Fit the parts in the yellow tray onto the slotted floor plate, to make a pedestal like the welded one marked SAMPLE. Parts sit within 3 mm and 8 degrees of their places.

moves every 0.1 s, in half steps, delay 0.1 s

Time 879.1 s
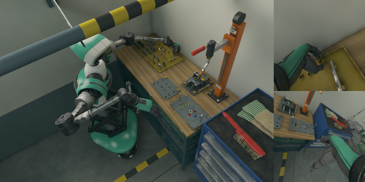C549 R480733410499600500600501499096t515488623i521606624m504606625r487607622l472604602e379697375 L548795612499600501422500438023t515473624i524433626m506435625r490460566l479461560e445733603

L498500499t500496500m500505500
Lt500495500m500506500
Lt500499500m500501500
Lt501494498i500505499m500503498r500500499l500500499
Lt501487496i499509498m499506496r500500497l500500497
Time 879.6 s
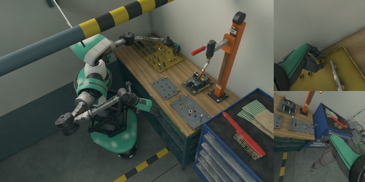C549 R480733410499600500600501499096t515488623i521606624m504606625r487607622l472604602e378697375 L548795612499600501422500438019t515470624i523432626m507438626r490460566l479461560e445733603

Lt502481494i499512497m499510496
Lt501484495m499510496r500500497l501500497
Lt499486495i499512497m500512495r500500497l501499497
Lt498488496m500513494
Lr500500497l500500498
